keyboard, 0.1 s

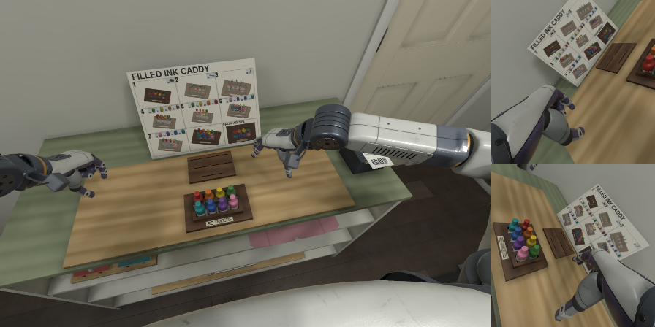R 74 497 379, -2 100 2, -76 -3 65, 96, tips 15 -12 123, 24 104 125, 7 106 126, -10 40 66, -21 39 59. L -384 485 302, 0 100 0, -21 0 -98, 25, tips 15 -19 125, 15 -74 125, 6 -43 74, -10 -40 66, -22 -39 59. Base. Camera 1449, 0 80 60, 100 0 0

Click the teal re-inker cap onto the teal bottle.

R> d21 r2 w10 e2 L> x1
